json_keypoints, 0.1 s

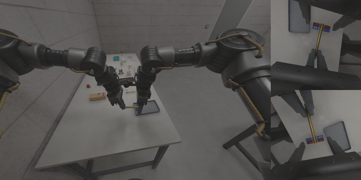R 486 -24 977, 0 12 -99, 100 0 0, 72. L 485 68 979, 0 -27 -96, -100 -1 0, 9. Base. Camera 136 0 1376, 78 0 -62, -1 -100 0
{"right": {"points": [485.9, -37.9, 1096.7, 440.4, -24.2, 977.3, 532.3, -23.8, 977.7]}, "left": {"points": [484.9, 100.7, 1094.8, 470.4, 67.8, 979.4, 499.0, 68.0, 979.3]}, "base": [0.0, 0.0, 0.000]}

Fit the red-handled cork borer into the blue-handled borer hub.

{"right": {"points": [486.0, -49.7, 1100.6, 440.6, -36.1, 981.2, 532.5, -35.7, 981.6]}, "left": {"points": [484.9, 100.9, 1094.9, 474.7, 67.9, 979.6, 494.7, 68.1, 979.5]}}
